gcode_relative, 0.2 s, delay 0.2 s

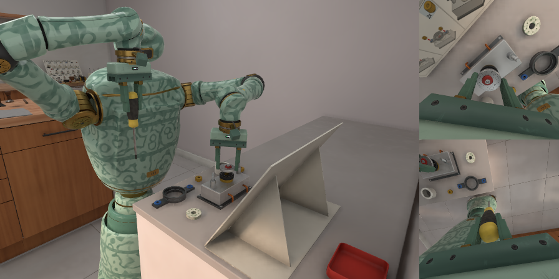R 318 -166 296, -1 0 -100, 5 -100 0, 29. L 500 52 101, 0 -1 -100, -81 -58 0, 49. Base. Camera 960 -549 447, -63 70 -32, 74 67 2

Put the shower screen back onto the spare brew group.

T1 G91 G1 X0.0 Y0.0 Z0.0 A0.0 B0.0 C0.0 S19.1
T2 G91 G1 X-2.5 Y-0.5 Z-2.8 A0.0 B0.0 C0.0 S42.4
